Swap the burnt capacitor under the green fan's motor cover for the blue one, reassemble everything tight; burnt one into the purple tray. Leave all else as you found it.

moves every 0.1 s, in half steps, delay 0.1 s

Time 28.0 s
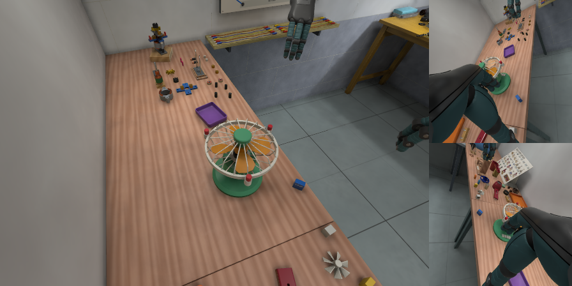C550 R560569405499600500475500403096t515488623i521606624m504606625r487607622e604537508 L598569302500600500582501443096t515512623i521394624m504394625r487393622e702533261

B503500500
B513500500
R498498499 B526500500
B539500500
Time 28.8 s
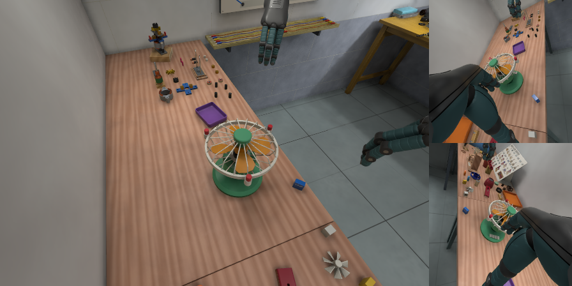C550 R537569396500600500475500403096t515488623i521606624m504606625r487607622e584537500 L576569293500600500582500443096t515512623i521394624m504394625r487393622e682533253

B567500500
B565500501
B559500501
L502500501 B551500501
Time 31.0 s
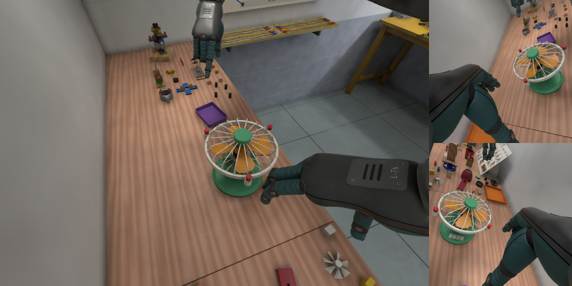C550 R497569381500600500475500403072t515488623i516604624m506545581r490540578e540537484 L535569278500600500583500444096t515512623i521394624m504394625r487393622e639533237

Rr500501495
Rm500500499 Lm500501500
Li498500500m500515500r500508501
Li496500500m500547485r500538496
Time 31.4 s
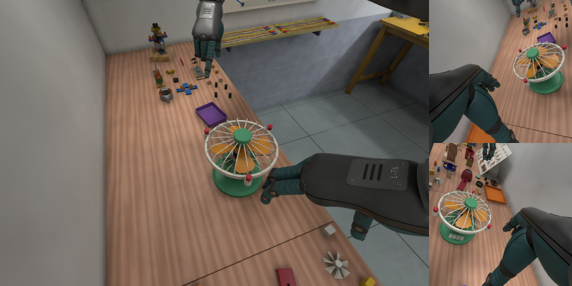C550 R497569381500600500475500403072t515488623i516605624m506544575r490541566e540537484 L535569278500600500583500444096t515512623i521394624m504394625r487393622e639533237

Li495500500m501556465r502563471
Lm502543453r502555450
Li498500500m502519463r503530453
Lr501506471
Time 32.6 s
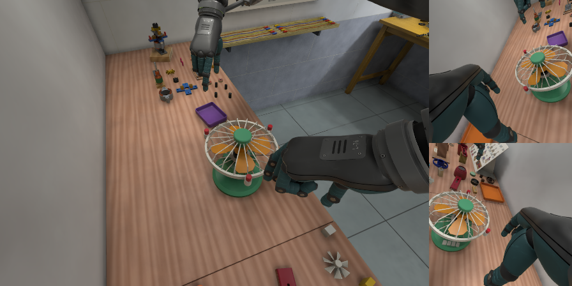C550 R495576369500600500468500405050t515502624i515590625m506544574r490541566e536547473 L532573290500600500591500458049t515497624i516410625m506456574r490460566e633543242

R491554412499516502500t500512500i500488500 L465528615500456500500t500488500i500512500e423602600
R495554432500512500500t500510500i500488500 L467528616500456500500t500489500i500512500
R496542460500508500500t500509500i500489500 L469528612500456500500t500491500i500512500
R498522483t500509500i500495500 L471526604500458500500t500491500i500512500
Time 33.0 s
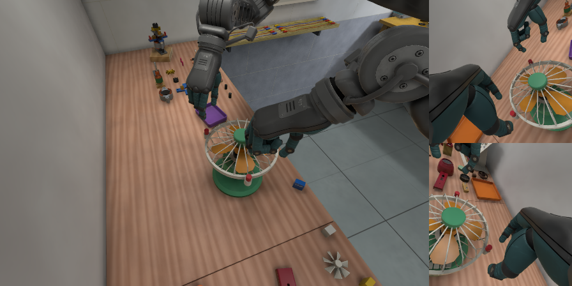C550 R494587351500600501458501409027t515517624i515574625m506544574r490541566e534558455 L525579313501600500599499488026t515483624i515426625m506456574r490460566e617563261

Rt500504500 L474522590499464502500t500491500i500505500
Rt501509498i502488497m500500499r500500499 L479516570499472502500t500490500i500505500
Rt500503500i500497500m500500501r500499500 L487512543500482500500t500496499i500507499
Rt501514497i502486497m500500499r500500499 L495506518500492500500t501483494i503522493m500500498r500500498
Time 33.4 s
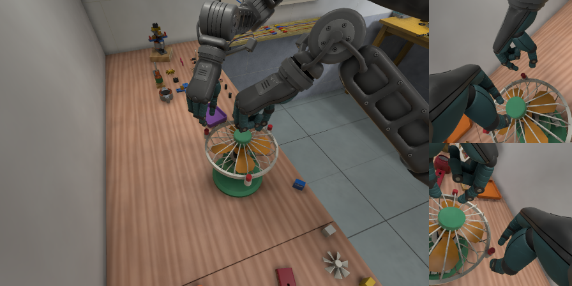C550 R494590349500600501457501410012t516527624i516564624m506543574r490541566e535560453 L519583334501600500599499516009t515470625i515436626m506457574r490460566e605572283

Rt500499501i499505501m500500501r500500501 L499502502t501494498i501506498m500500499r500500499
Rt499497501i499504501 Lt502481494i503515494m500500498r500500498
Lt499508502i498491503m500500501r500500501
R497506494 L496508498t500498499i500503499m500500499r500500499
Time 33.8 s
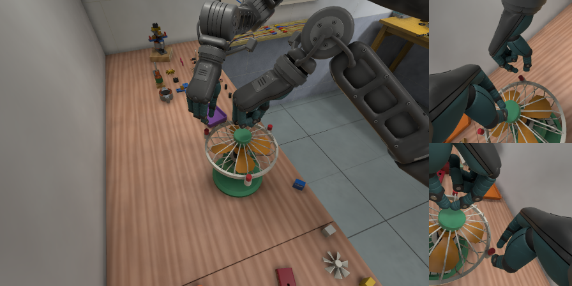C550 R494590349500600501457501410009t516530624i516564625m506543574r490540566e535560453 L519584335501600500598499518000t516461621i517448622m506456573r490460565e605572284

R493520483t500499500 L490526497t499508503i498490503m500500502r500500502
R490528479 L489534494r500500501
R494530486 L493528496
R498528495 L498518499
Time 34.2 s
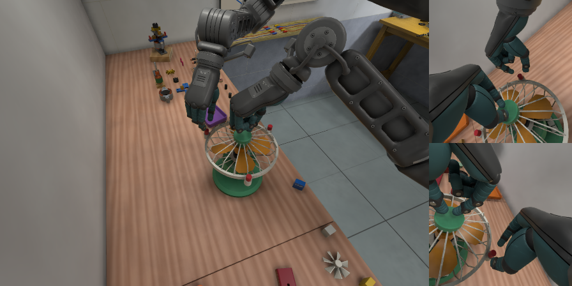C550 R492593346500600501457501410013t515527625i515566625m506544575r490540566e535561450 L518588334501600500598499518002t515466624i516442625m506456574r490460566e606573283

R500526500 L500520500
R502520501 L502522501
R502510501 L503522499t501499500
Lt502499500
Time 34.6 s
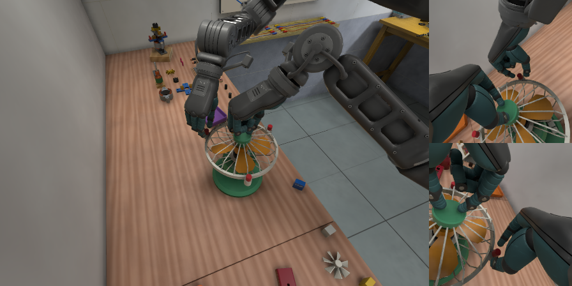C550 R492599345500600501457501410013t515527624i515566625m506544575r490540566e536562450 L517589334500600501598500517006t514469624i516440625m506456575r490460566e606573283

Li499498500
L503522499t502498500
Li499497501
Li499499500
R501498503 Lt502492498i501506498m500500498r500500499
Lt503485496i502512496m500500497r500500497
Lt503484495i502513495
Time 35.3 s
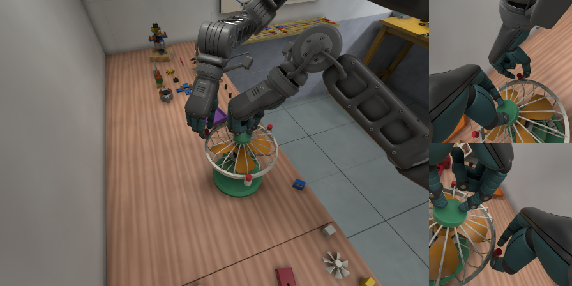C550 R492599345500600501457500410013t515527624i515566625m506544575r490540566e536562450 L517589334501600501598499517005t514469624i516440625m506456574r490460566e606573283

Lt503483495i502511496m500500497r500500497
Lt500507503i498489504m500500502r500500503
Lt500510504
Rt500505500i500495500 Lt500512504m500500502r500500503
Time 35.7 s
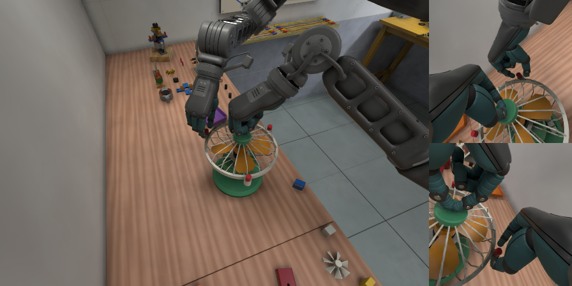C550 R492599346500600501457501410013t515527624i515566625m506544575r490540566e536562450 L517589334500600501598499517000t515459621i517448622m506456571r490460563e607573283

Rt500506500 Lt500513503i498491502m500500501
Ri500495500 Lt501514503i499490502
Rt500505500i501494500 Lt501514503i499490502
Rt500505500i501495500 Lt501513503i499491502
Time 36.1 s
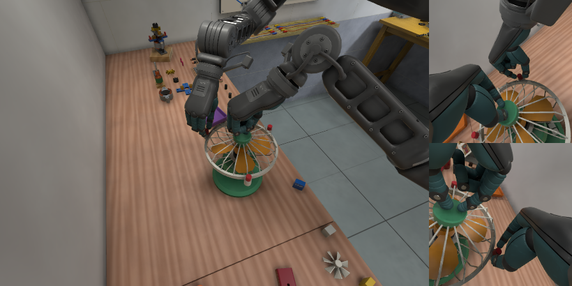C550 R492598346500600501457501410005t515532625i515561626m506543575r490540566e536562450 L516589334500600501598500517001t515464623i516441624m506456574r490460566e607573283

Ri501494500 Lt501513503
Rt500504498i500495498m500500499r500500499 Li498494502
Rt501513495i502487494m500500497r500500497
Rt502521491i503479490 Li500502500
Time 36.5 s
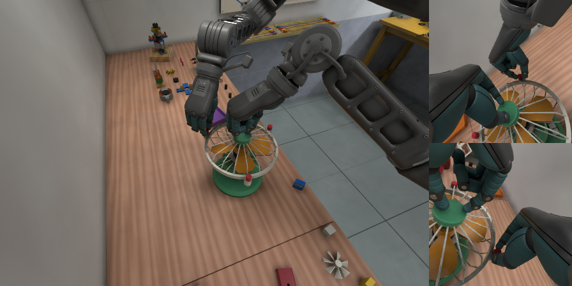C550 R492598345500600501457500410002t515534625i516558626m506544574r490540566e536562450 L516589334500600501598500517009t516469625i515434627m506456574r490460566e606573283

Rt503523491i504478491m500500497r500500497 Lt500509502i501505499
Ri504479491m500500497r500500497
Rm500500497
Rm500500497r500500497 Lt500508501
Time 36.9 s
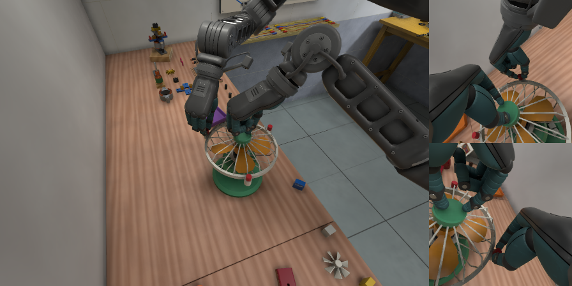C550 R492599346500600501457501410001t515535624i516557625m506544571r490541563e536562450 L516589334500600501598500517007t516469625i515437626m506456574r490460566e606573283

R502496501m500500497r500500497
R502490501 Lt499508501
R502486501m500500497r500501497 Li500501499
R502486501 Lt499507502i500502499
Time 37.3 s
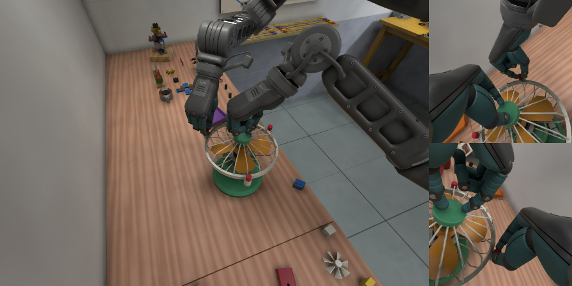C550 R492598345500600501457500410001t515535624i516557625m506544567r490541559e536562450 L516589334500600501598500517008t515469624i515438626m506456574r490460566e606573283

R504492502m500500497r500501498 Lt499506501
Lt499505502
Rm500501498r500501499
hold
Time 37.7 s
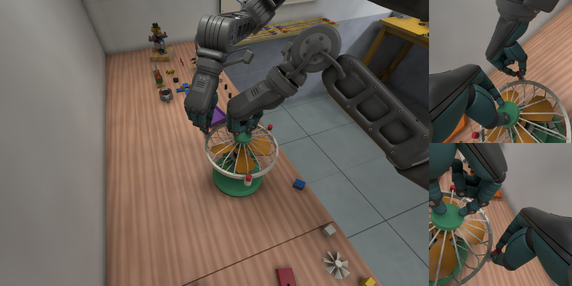C550 R492596346500600501457500410001t515535624i516557625m507544564r490542556e535561450 L516589334500600501598499517006t515469625i516439625m506456574r490460566e606573283

Li500499500
Lt500505501
R504504500
hold
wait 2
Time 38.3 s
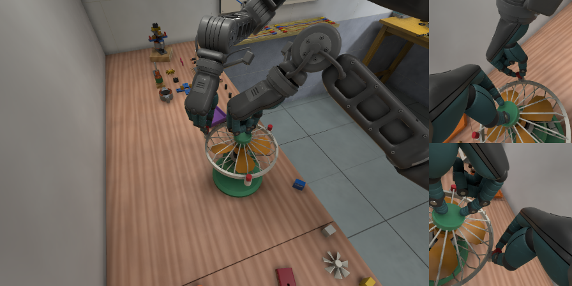C550 R492596345500600501457501410001t515535624i516557625m507545563r490543556e536561450 L516589334500600501598499517006t515469625i516439625m506456574r490460566e606573283

R502502501t503520493i503481492m500500499r500501500 Lt500504500
R502504501t503517494i503484494
R502510501t502515495i502486495
R502514501t501513496i502487496
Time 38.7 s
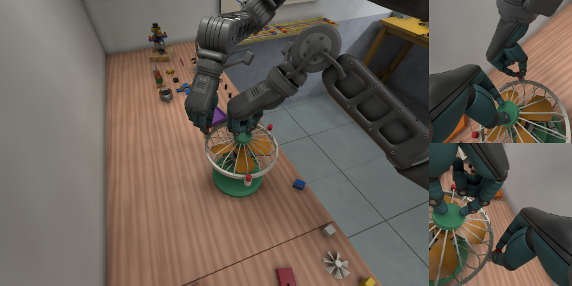C550 R492596345500600501457500410001t516535624i516558625m507545563r490543556e536562450 L516589334500600501598499517006t515469624i516439625m506456574r490460566e606573283

R502512501t501512496i502488495 Lt499503501
Rt501511497i502488496
Rt501510497i502489496 Li499500501
hold
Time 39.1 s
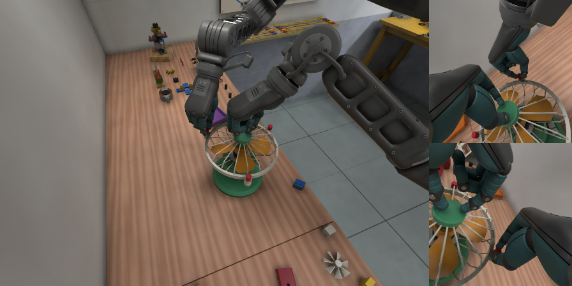C550 R492598346500600501457501410002t516535624i516558625m507545562r490543556e536562450 L516589334500600501598500517006t515469624i516439625m506456574r490460566e606573283

Rt500508498i501492498 L507520499t499508501i499494501
Rt500503499i500497499 L507510499t500509501i499492501
R504500502500498500500t500499500i500501500 L509496500499502497500t500510501i499490501
R502500501t500497500i500503500 L514480503498512499500i499491501
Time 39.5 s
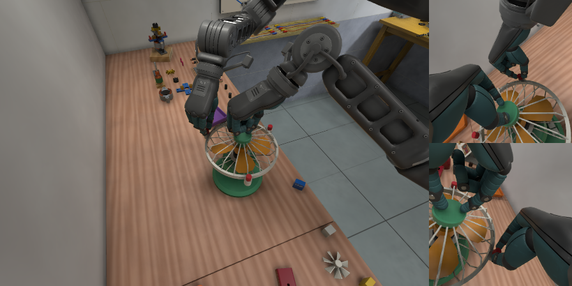C550 R492598346500600501457501410002t516534624i516558626m507545562r490543556e536562450 L517589334500600501598500517008t515470624i515438625m506456574r490460566e606573283

R500498500t500495500i500505500 L520468508499528502500t500501500i499494500
R498488499t500483499i499517499m500499505r500498504 L535476516500550500500t500496499i500501499
R500474500500502500500t500479500i500522500m500499504r500497506 L549492523500568500500i500503499e517476437
R500458500i500517500m500499508r500497507 L556502527500578500500
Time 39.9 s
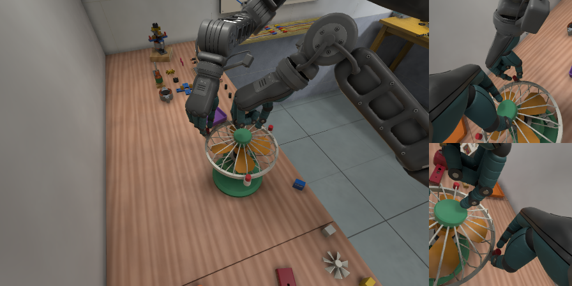C550 R493597346500600501458500409012t515528624i516565626m507545563r490543557e536562450 L521584336501600500600499498019t515477625i515430626m506456574r490460566e607571279

R504448497500496500500t500491500m500499507r500499505 L558506528500580500500t500498500
R521452490500474500500m500500506r500500504 L557508529500582500500i500501500
R543462482500448500500m500500504 L557514529501580498500
R558478476500432500500r500500502 L548524525501568498500
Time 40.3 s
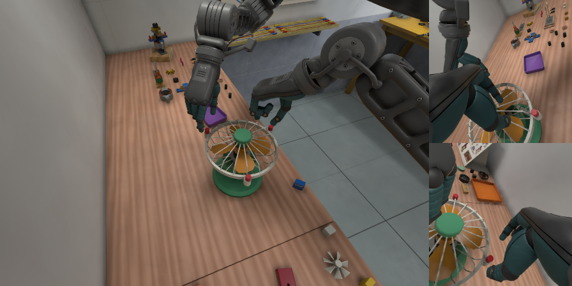C550 R494588345500600500463500407036t515511624i516582626m507543572r490540564e532560450 L533585342500600499584499445014t515473624i515433625m506456574r490460566e610565265

R561486473500424500500 L537532519501552498500
R564494472501422498500 L521524511500530500500
R562496471501424498500
R556500475500434500500
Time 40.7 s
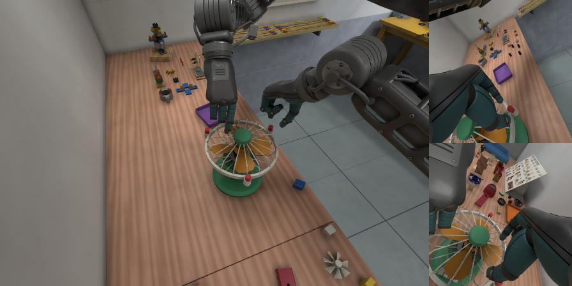C550 R506584340499600501514501401037t515511624i516582626m507543574r490540566e526556446 L541590346500600499557499418014t515473624i515433625m506456574r490460566e610561260

R543502482498446499500
R525502491499470497500
R509502496501488498500
hold
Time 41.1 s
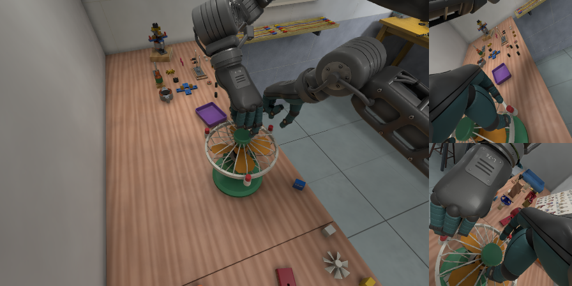C550 R516584335500600500550500413037t515511624i516582626m507543574r490540566e522555439 L541590346501600499557499418014t515473624i515433625m506456574r490460566e610561260

hold
R499500502500502500500
hold
hold
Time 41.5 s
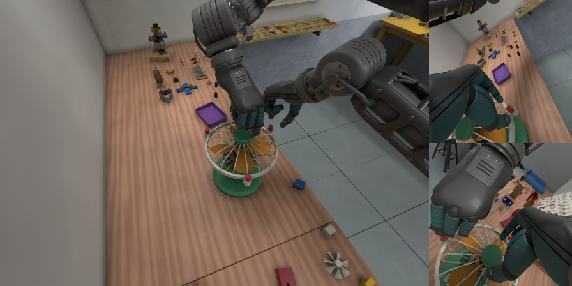C550 R516584335500600500550501413037t515511624i516582626m507543574r490540566e522555439 L541590346501600500557499418014t515473624i515433625m506456574r490460566e610561260

L502502501
hold
hold
hold
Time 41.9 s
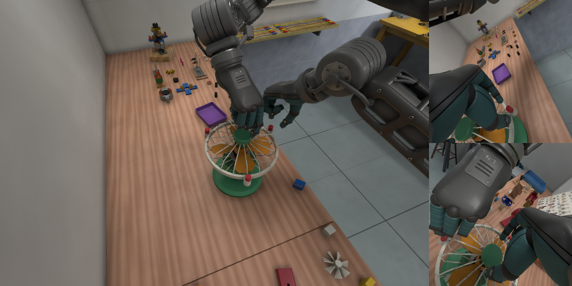C550 R516584336500600500550501413037t515511624i516582626m507543574r490540566e522555439 L541590346501600500557499418014t515473624i515433625m506456574r490460566e610561260

hold
Rt500498500i500504500m499500504
Rt500491501i503512501m499505523
Rt500483500i505516500m498529544
Rt500480499i506519498m499554545
Rt500485498i506513498m500555528
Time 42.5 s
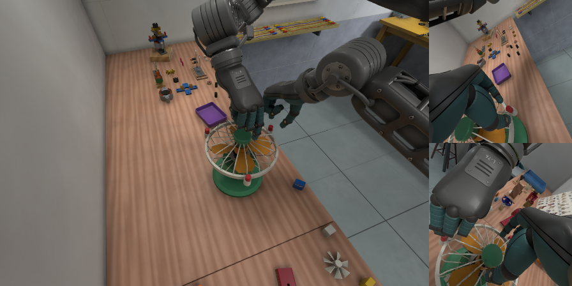C550 R516584336500600500550501413053t515503625i518593626m505548598r490540566e522555439 L541590346501600500557499418014t515473624i515433625m506456574r490460566e610561260

Rm503538508
Rm502517500
hold
Rt500502501i500499501m500500499
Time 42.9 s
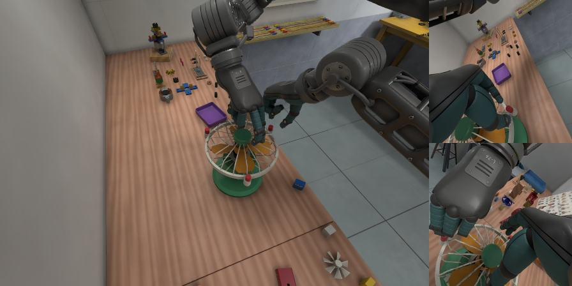C550 R516584336500600500550501413096t515488623i524606624m506604626r490540566e522555439 L541590346501600500557499418014t515473624i515433625m506456574r490460566e610561260

R501502498t500516501i500488501m500489499
R502506496i500488501m500488500 L501498498503500499500
R502510496i500487500m500487500
R500510496i500489500m500487501
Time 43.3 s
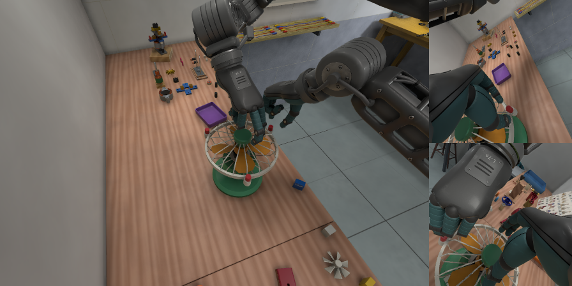C550 R516585335500600500550501413084t515498624i524596626m506597625r490540566e523555438 L541590346501600500557500418014t515473624i515433625m506456574r490460566e611561259

R499508497t500509499i500499500m500497500
R501508498t500511497i500502500r500500499
R502510496t500500499i500496500m500496500r500499500
R502510496t500501500i500496500m500495500r500500501
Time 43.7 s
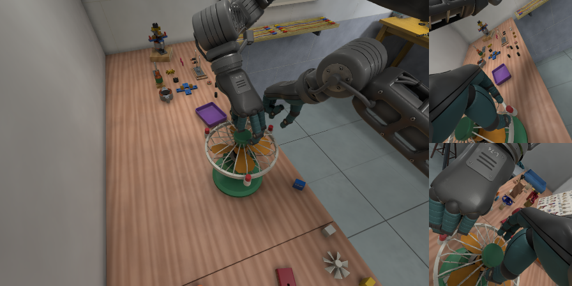C550 R516587335500600500550501413063t515512624i524591625m506590625r490540566e523556438 L541590346501600501557500418014t515473624i515433625m506456574r490460566e611561259

R501506498t500498500i500495500r500500501
Rt500503500i500501500m500500499
Rt500508500i500497500m500498500r500500498
Rt499500500i500500499m500499500r500500499
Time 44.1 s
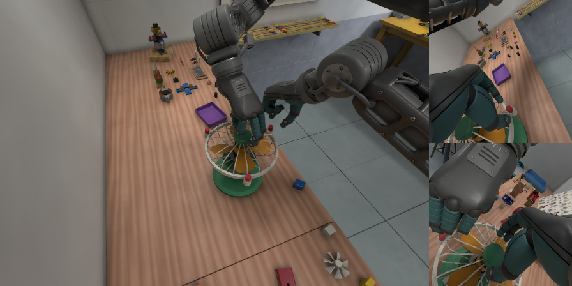C550 R516588334500600500550501413059t515511624i524586626m506585625r490540567e523556438 L541590346501600501557500418014t515473624i515433625m506456574r490460566e611561259

Rt500504500i500496500m500496500r500500499
Rt500496500i500499500m500499500r500500501
hold
R498498499
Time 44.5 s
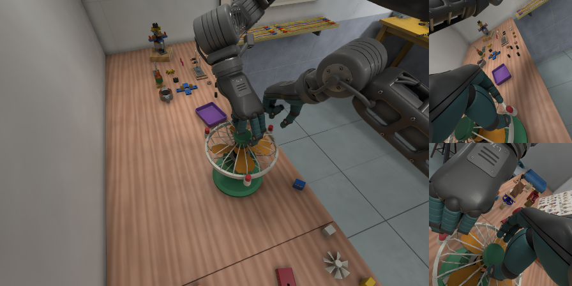C550 R516588334500600500550501413054t515514624i524583625m506582625r490540566e523556438 L541590346501600501557500418014t515473624i515433625m506456574r490460566e611561259

hold
hold
hold
R500516500t500501500i500499500 L493514510
R500528500t500506500i500497500m500497500r500500499 L488528519
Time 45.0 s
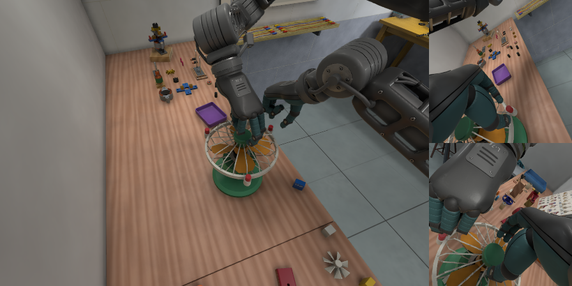C550 R516588334500600500550501413057t515511624i524583625m506582625r490540566e523556438 L541590346501600501557500418014t515473624i515433625m506456574r490460566e611561259

R500524500t500501500i500499500m501500500r500500499 L489532517
Rt500506500i500497500m500497500 L495528509
Rt500498500i500499500m500500501r500500501 L497526501
Ri500499500r500500501 L500524500
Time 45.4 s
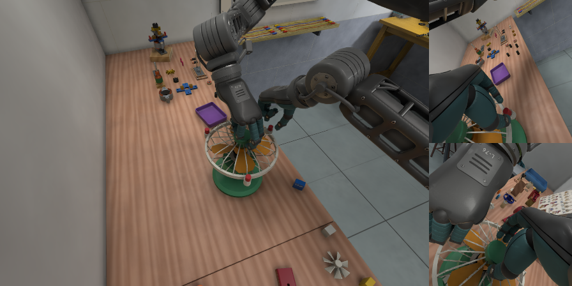C550 R516591334500600500550500413051t515515624i524581625m506580625r490540565e524557438 L539596349501600501557500418014t515473624i515433625m506456574r490460566e610563262

Ri500501500m500501500 L500516500
hold
hold
hold
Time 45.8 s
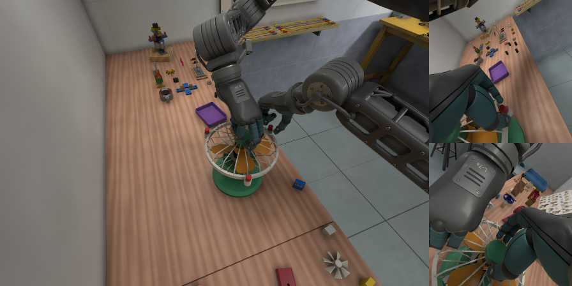C550 R516591334500600500550500413053t515513624i524581625m506581625r490540566e524557438 L539599349501600501557500418014t515473624i515433625m506456574r490460566e611563262

hold
Rt500505500i500495500m500495500 Lt500495500i500505500
hold
Rt500505500i500495500m500495500 Lt500495500i500505500
Rt500505500i500495500m500495500 Lt500495500i501505500
Rt500499500i500495500m500495500 Lt500496500i501505500
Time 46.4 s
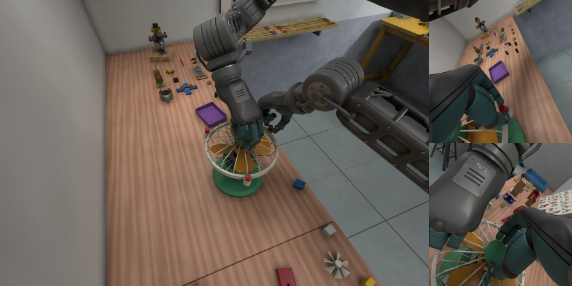C550 R516591334500600500550500413047t515516624i524578625m506577625r490540566e524557438 L539599349501600501557500418007t515469624i515437626m506456574r490460566e611563262

Ri500495500m500495500 Lt500495500i501505500
Ri500495500m500494500 Lt500499500i500502500
Ri500494500m500494500 Lt501490496i501510496m500500499r500500499
Ri500494500m500494499 Lt502481492i503519492m500500497r500500497
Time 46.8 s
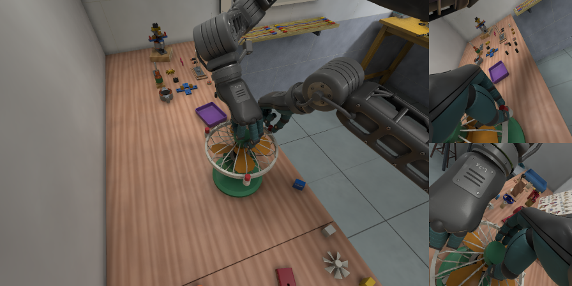C550 R516591334500600500550500413045t515514625i524573626m506575626r490540566e524557438 L539599349501600501557500418003t515466625i516441626m506456574r490460566e611563262

Ri500494500m500493499 Lt503474489i505524489
Ri500493500m500493499 Lm500500497r500500497
Ri500493500m500494500 Lm500500497r500500497
Ri499497499m500499500 Lt501483494i503517493m500500497
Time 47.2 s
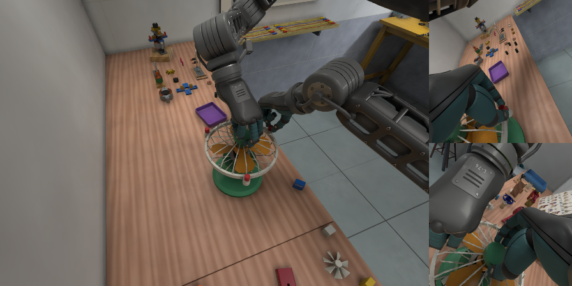C550 R516591333500600500550500413042t515513625i524570626m506569626r490540566e524557438 L539599349501600501557500418000t515464624i516442625m506456571r490460563e611563262

Rt501512499i499493498m500496498r500500499 Lt501490497i502510497m500500497r500500497
Rt502522496i498489496m499492496r500500497 Lm500500497r500499497
Rt502529494i498485496m499487495 Lm500500497
Ri498484496r500500497 Lm500500497r500499497
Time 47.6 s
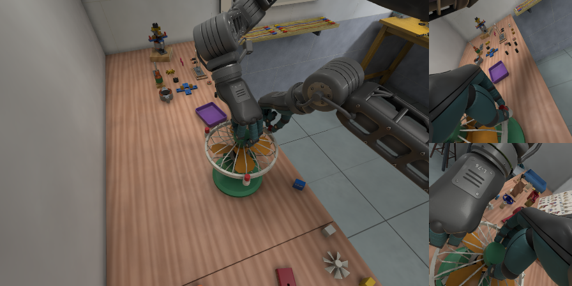C550 R516591333500600500550500413039t515515624i524569626m506569625r490540565e524557438 L539599349501600501557500418001t515465624i516442625m507456568r490460559e611563262

Ri498483496m500487496r500500497
Rt503527494 Lm500500497r500499498
R498514504r500500497 L500494500
R500522504 L500490500
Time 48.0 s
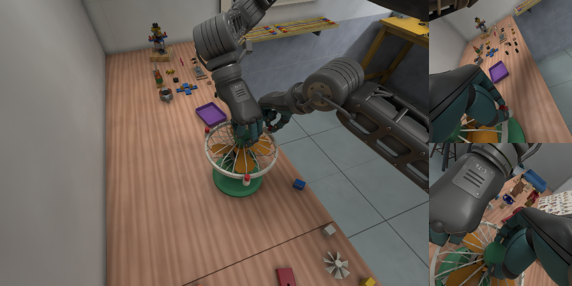C550 R516591333500600500550500413038t514515624i524569626m506568625r490540561e524557438 L539599349501600501557500418001t515465624i516442626m507456564r490458556e611563262

R500524504r500501497 L499486502
L501482503t501486496i502514495m500499500r500499500
Lt501489497i502511496
Ri497485496r500501498 Li501511496
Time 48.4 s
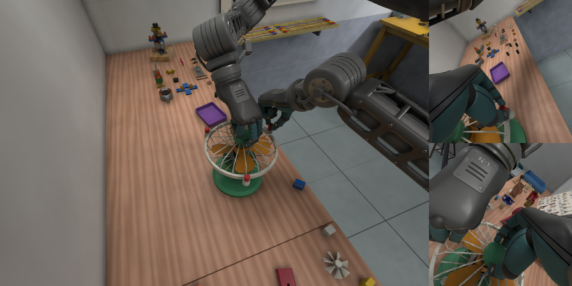C550 R516591333500600499550499413038t515515624i525568626m506568625r490541558e524557438 L539597349501600501557500418001t515465624i516442626m507456563r490458556e610563262

hold
hold
Rr500501499 Lt501491497i502509497
L500502500t501493498i501507498
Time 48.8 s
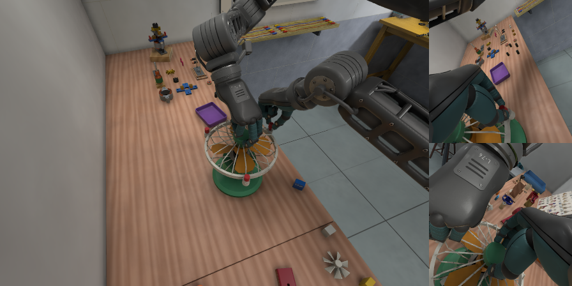C550 R516591333500600499550499413038t515515624i524568626m506567625r490542556e524557438 L539596349501600501557500418001t515465624i516442625m507455563r490457556e610563262

L500508500t501494498i501506498
L500514500m500500501r500500501
Lt501495498i501505498m500501502r500501501
L502504501r500501502
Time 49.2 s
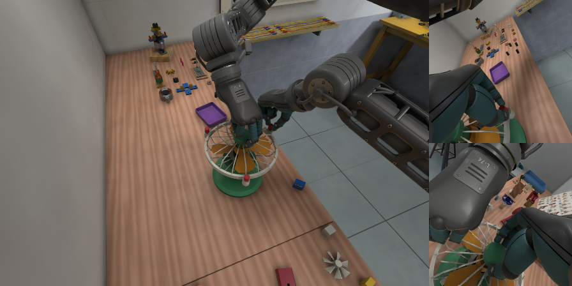C550 R516591333500600499550499414038t515515624i524568626m506568625r490543556e524557438 L539598348501600501557500418002t515465624i516442625m507455563r490457556e611563262

L502500501499500502500t500495499m500501502
Li500504499m500500502r500500502
hold
Lr500501501
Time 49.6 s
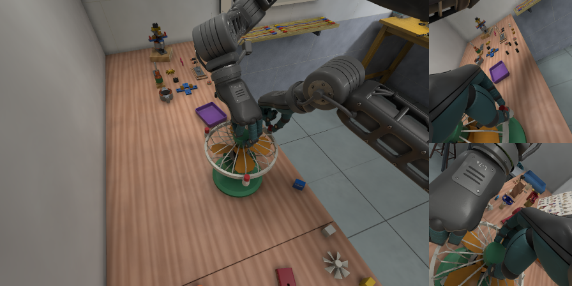C550 R516591333500600499550499414038t515515624i524568626m506568625r490543556e524557438 L539598348500600500557500418002t515466624i516441625m507456566r490458559e611563262

R501524507 Lm500500501
Re512496502 L500502500e504488502
R501526507e517486502 Le505476503
Re515478501 Le507468504
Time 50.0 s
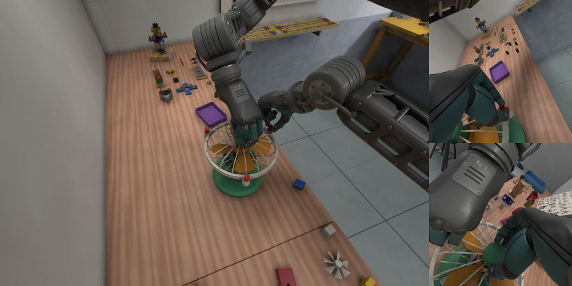C550 R516591333500600498550499414038t515515624i524568626m506568625r490543556e525557438 L539599348500600500557500418002t515465624i516441625m507456567r490459559e611563262

Re514474503 Le509468505
R499524506e515472501 Le509466505
Re513474500 Le506468505
Re511478501 L500500500t500496499m500500501r500500501e504472505
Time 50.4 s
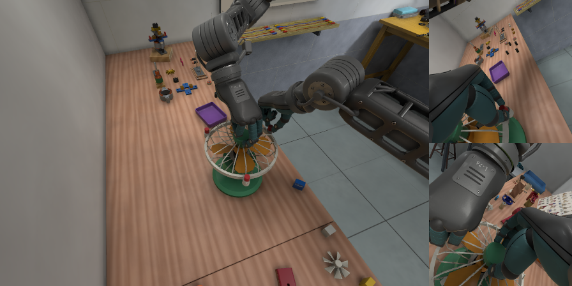C550 R516591333500600499550499414038t515515624i524568626m506568625r490543556e527551438 L539599348500600500557500418002t515465624i516441625m507456567r490459559e613556263

Re508484502 Le503480504
R501522507 L502498501
hold
hold
